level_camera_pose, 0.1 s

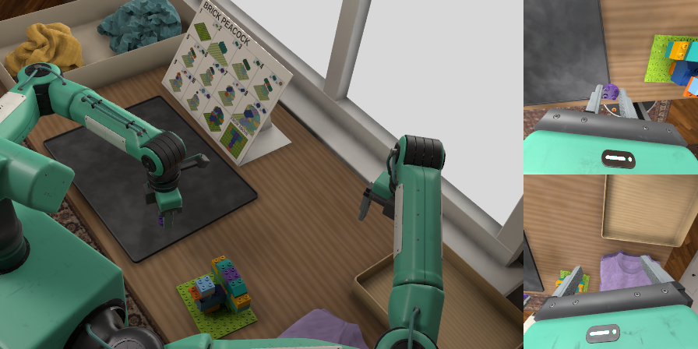R 353 947 765, 0 100 0, 81 0 -58, 110. L -112 1097 880, 1 100 1, 37 1 -93, 30. Camera 1225, 7 73 68, 100 -10 0
R588737441500600500581500442110 L472774470501600501537501407030

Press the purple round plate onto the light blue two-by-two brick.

L480772459501600501541500409000
